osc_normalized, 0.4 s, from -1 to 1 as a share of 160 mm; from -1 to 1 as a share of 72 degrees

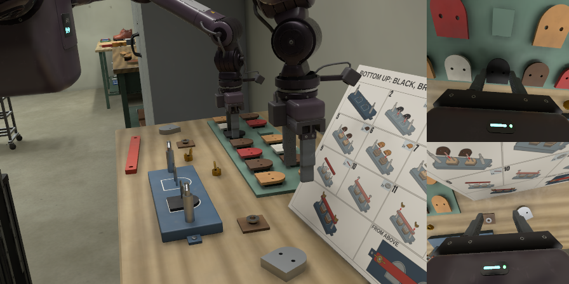R 503 -208 123, 0 0 -100, 3 -100 0, 66. L 496 331 30, 0 0 -100, 3 -100 0, 51. Base. Camera 275 -854 398, 13 94 -31, 99 -16 -7

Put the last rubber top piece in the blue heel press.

[0.000, 0.000, 0.000, 0.000, 0.000, 0.000, -0.21, -0.005, -0.006, 0.049, 0.000, 0.000, 0.000, 0.26, 0.000, 0.000, 0.000]
